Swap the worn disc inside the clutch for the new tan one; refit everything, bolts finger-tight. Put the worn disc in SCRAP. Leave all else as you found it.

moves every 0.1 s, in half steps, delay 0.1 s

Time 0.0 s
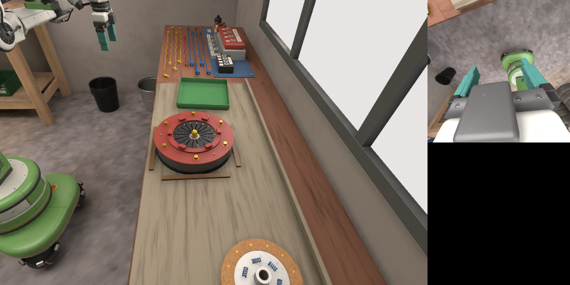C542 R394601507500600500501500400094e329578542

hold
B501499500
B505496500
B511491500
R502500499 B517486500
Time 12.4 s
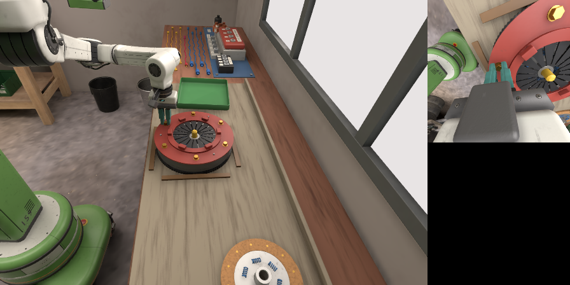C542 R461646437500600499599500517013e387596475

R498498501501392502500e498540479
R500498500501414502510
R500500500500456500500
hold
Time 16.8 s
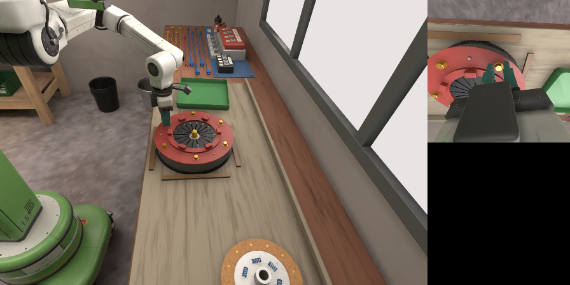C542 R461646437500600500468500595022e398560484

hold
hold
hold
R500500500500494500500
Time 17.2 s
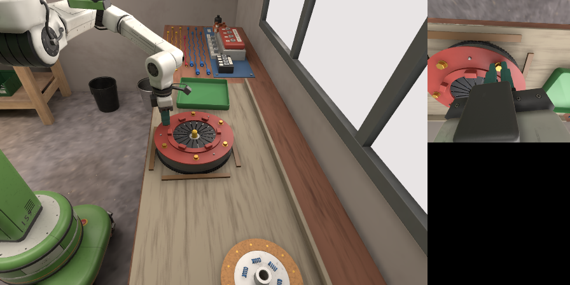C542 R460646437500600500468500595013e398560484

R500500500500456500500
R500500500500416500500
R500500500500394500500
R500500500500390500500
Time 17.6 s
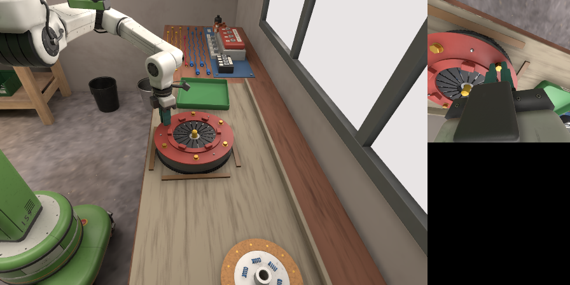C542 R460646437500600500420500560013e396565484

R498500501500390500500
R500500500500390500500
R500500500500390500500
R500500500500390500500e488536492
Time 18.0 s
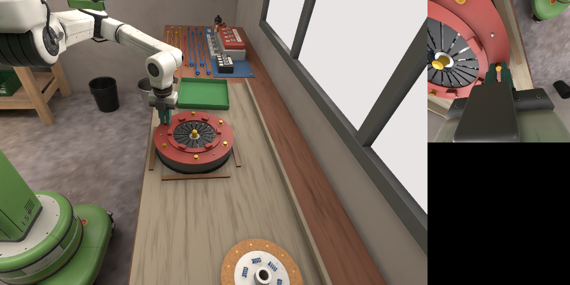C542 R461646437500600500401500485013e393574483

R498500501500390500500
R498500501500390500500
R498500501500390500500
R498500501500390500500
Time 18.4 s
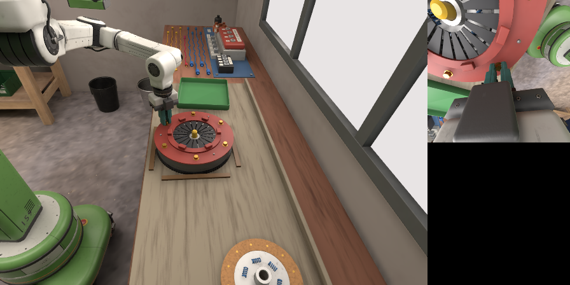C542 R461646437500600500441500419013e390582480

R500500500500390500500e488542486
R500500500500390500500
R498500501500390500500
R498500501500390500500
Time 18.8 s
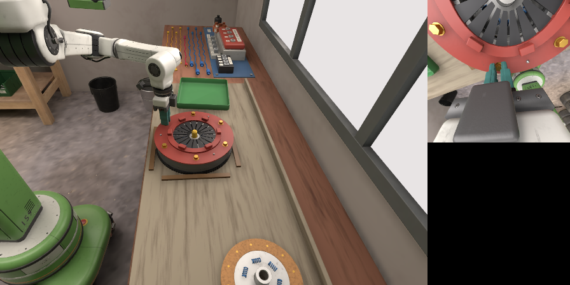C542 R461646437500600500506500400013e388592477

R498500501500390500500e494520490
R498500501500390500500e498510494
R498500501500390500500e499502498
R498500501500390500500e497506497
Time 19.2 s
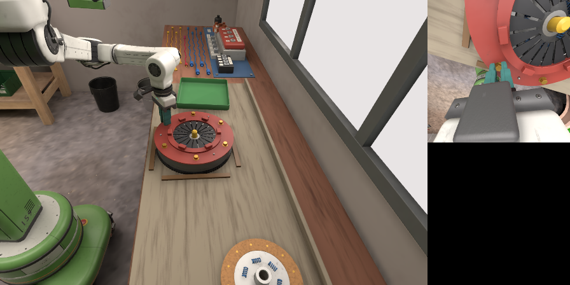C542 R461646437500600500576500434013e387596475

R498500501500390500500e500498500
R500500500500390500500e500494503
R500500500500390500500e500500500
R500500500500390500500e500496503
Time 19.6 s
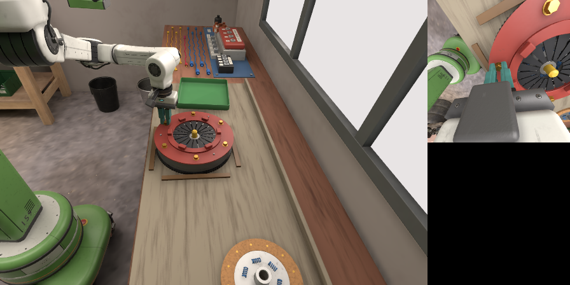C542 R461646437500600500600500508013e387596475

R498500501500390500500e499508496
R498500501500398500510
R500500500500434500500
hold
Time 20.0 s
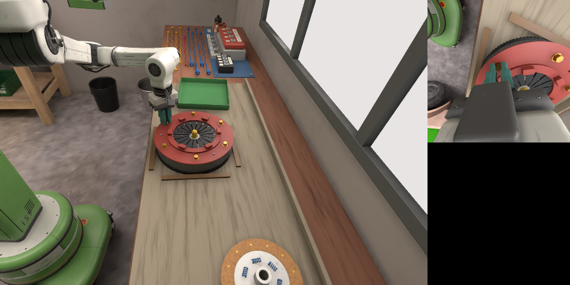C542 R461646437500600500573500568014e387600472

R500500500500496500500
R499500498500508500500
R499500498500546500500e504474515
R500500500500586500500
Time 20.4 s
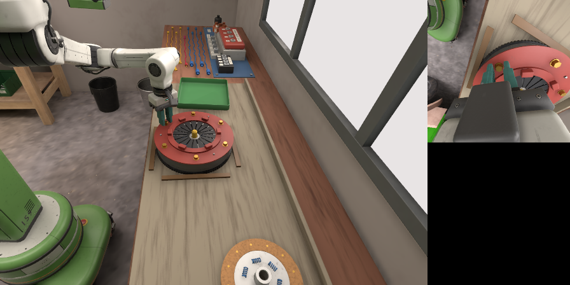C542 R460646437500600500580500560023e387598473

R500498500500606500500
R500498500500610500500e509446524
R500500500500612500500
R500500500500612500500
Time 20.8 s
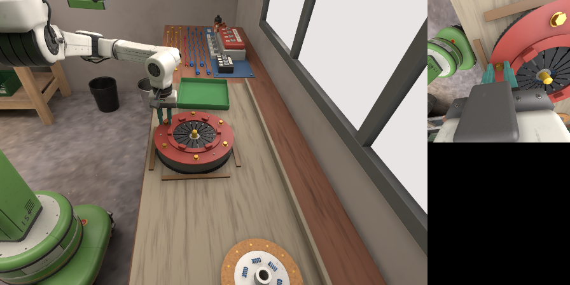C542 R461646437500600500599500486023e389587478

R499500498498612501500e513450518
R500498500498612501500
R500498500500612500500
R500500500500612500500
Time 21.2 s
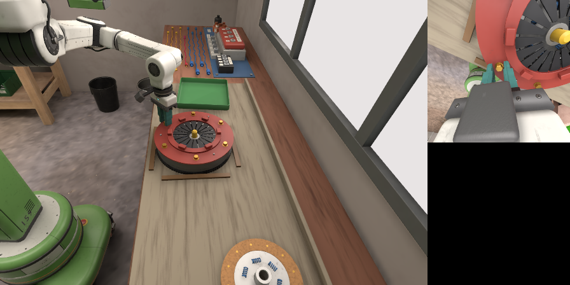C542 R461646437500600500558500419023e392578482

R500500500500612500500e512458511
R500500500500612500500
R500498500500612500500
R499500498500612500500e514460507
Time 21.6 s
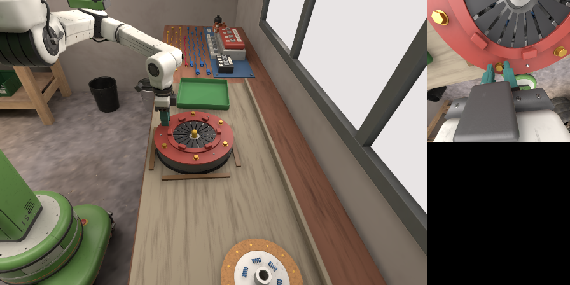C542 R460646437500600500481500402023e394569483

R500500500500612500500
R500500500500612500500
R500498500498610501500
R498498501500610500500e497500500
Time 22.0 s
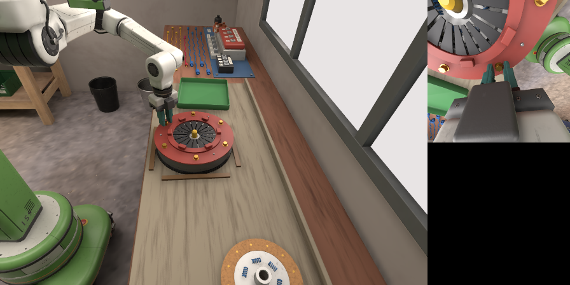C542 R460646437500600500416500445023e398562484

R500500500499612498500
R500500500499612498500e499502498
R500500500500612500500e498500501
R500500500500612500500
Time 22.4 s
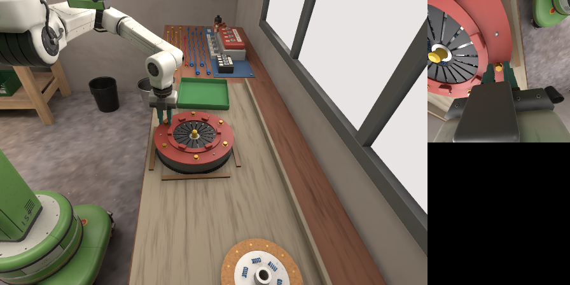C542 R460646437500600500402500522023e397563484

R500498500500612500500e497506500
R500498500500612500500
R499500498500612500500e503496500
R500500500500604500500e501494502
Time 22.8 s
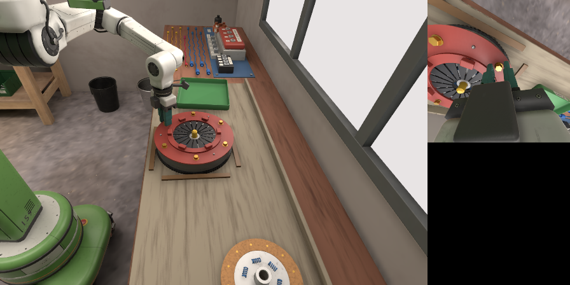C542 R460646437500600500449500586023e397562484

R500500500500566500500
R500500500500526500500
hold
hold
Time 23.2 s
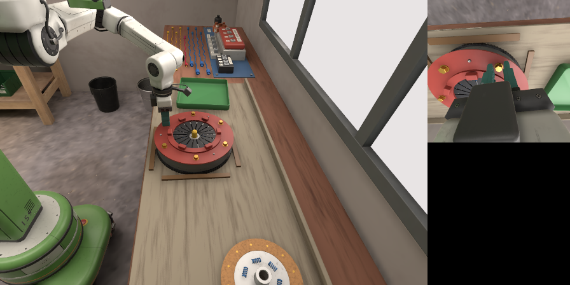C542 R460646437500600500476500597023e398562484

R500498500500500500485
hold
hold
hold
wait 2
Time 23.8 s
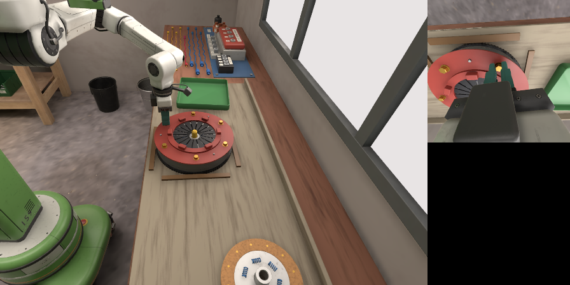C542 R461646437500600500476500597013e398562484

R500500500500492500500
R500500500500454500500
R500500500500414500500
R500500500502394499500
